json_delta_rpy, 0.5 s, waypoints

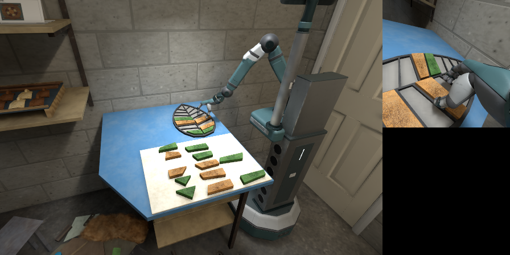R 323 447 52, -13 31 -94, 82 56 7, 52, tips 15 13 124, 21 80 125, 4 80 125. Base. Camera -766 914 711, 79 -28 -54, -32 -95 2

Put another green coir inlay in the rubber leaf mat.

{"arm": {"position": {"x": -0.1, "y": 0.0, "z": 11.8}, "thumb": {"thumb_x": 0.2, "thumb_y": -0.8, "thumb_z": 0.1}, "index": {"index_x": -0.1, "index_y": 0.7, "index_z": 0.0}, "middle": {"middle_x": 0.1, "middle_y": 0.3, "middle_z": 0.1}}}
